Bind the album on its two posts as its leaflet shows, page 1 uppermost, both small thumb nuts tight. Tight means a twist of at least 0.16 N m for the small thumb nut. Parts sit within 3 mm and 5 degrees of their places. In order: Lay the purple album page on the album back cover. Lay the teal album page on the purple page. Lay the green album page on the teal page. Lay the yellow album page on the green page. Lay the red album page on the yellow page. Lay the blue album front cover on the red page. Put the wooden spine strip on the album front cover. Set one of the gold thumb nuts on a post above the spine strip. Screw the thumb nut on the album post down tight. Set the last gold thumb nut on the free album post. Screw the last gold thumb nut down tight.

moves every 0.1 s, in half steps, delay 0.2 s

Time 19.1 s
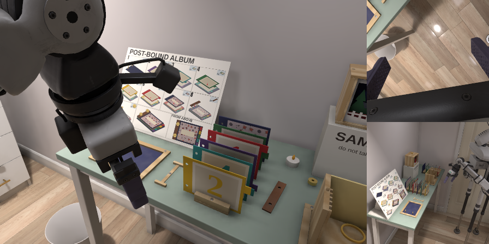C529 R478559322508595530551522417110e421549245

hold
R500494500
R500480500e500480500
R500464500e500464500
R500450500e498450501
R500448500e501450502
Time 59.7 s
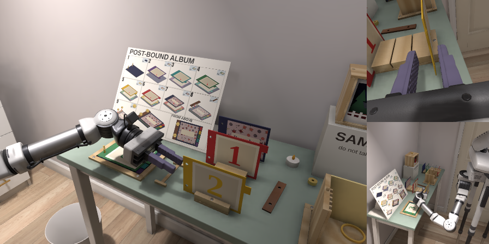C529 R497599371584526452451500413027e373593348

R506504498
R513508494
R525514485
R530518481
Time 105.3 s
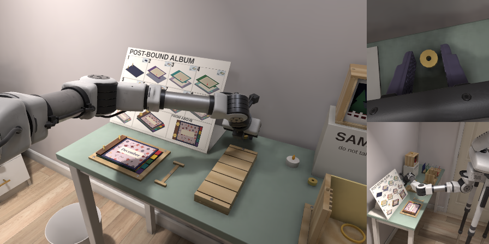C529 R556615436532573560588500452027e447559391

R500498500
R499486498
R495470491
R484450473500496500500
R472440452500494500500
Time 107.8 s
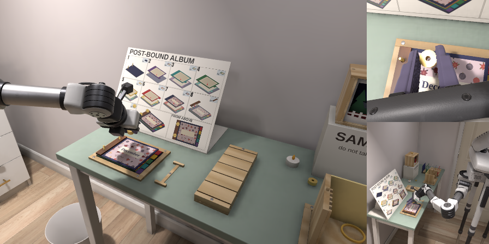C529 R456601421511573567599500484022e362546362

R480508510
hold
hold
hold
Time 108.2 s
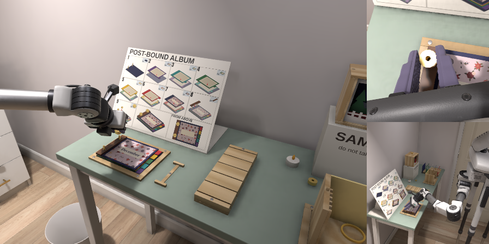C529 R446604426509573568599500487022e357547356

R501502502
R502508501
R502512501
R502512499
R500510500
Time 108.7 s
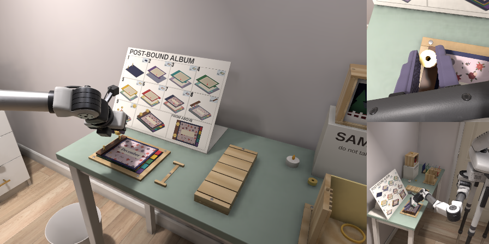C529 R446606426509573567599500487022e357547356

R500512500
R500514500
R500514500
R500512500
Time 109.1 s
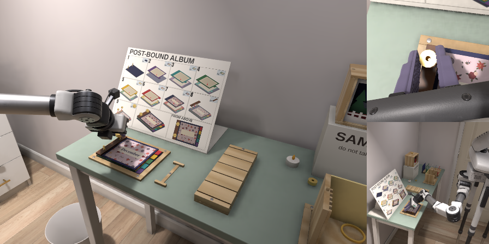C529 R447608426509573568599500487022e357549356

R500500500
hold
hold
hold
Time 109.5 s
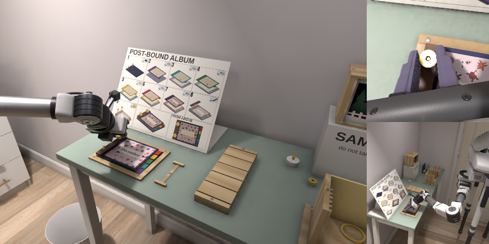C529 R447609426509573568599500487022e357550356

hold
hold
R498500501500500500512
hold
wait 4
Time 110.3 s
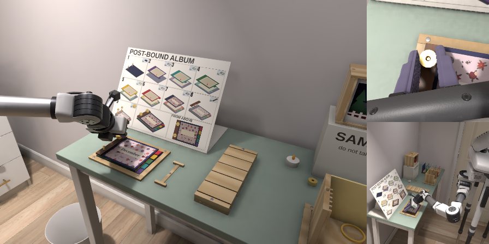C529 R447609426509573568599500487029e357550356

hold
R500500500496490501500
R499498498490472501500
R499498496482454501500
R499500496477442498500
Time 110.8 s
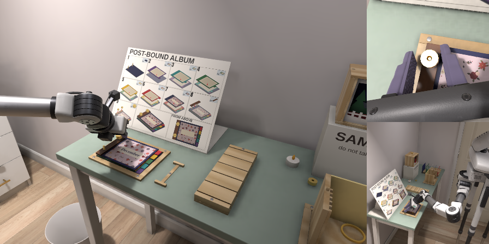C529 R446609426507574567599500489034e358550357

R497502497474434497500
R497502497473426493500
R499502496472420487500e558498552
R499502496470416483500e548466547
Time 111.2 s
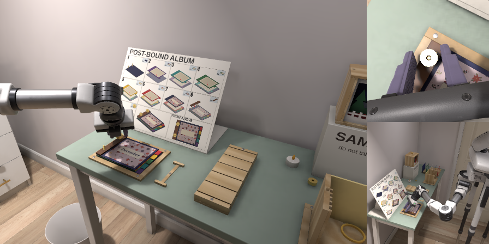C529 R446609426489581557598499520034e367554367

R499500498473414478500e537450537
R501500498477412475500e522472521
R501502498482414472500e506482507
R502502499488418470500
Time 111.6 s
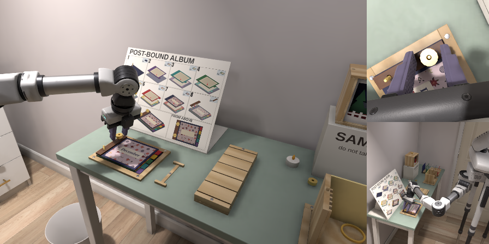C529 R446609425473593525567500574034e377551376

R500502500492424471500
R502502499497430474500
R500502500498438478500
R500500500500448479500
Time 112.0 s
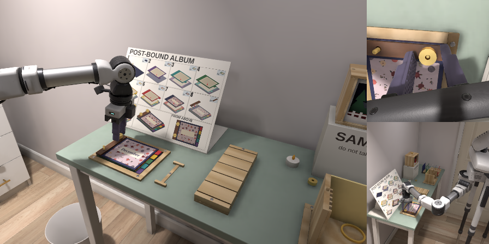C529 R446610425486599503516500599034e377552376

R500500500502464485500
R500502500502482493500
hold
hold
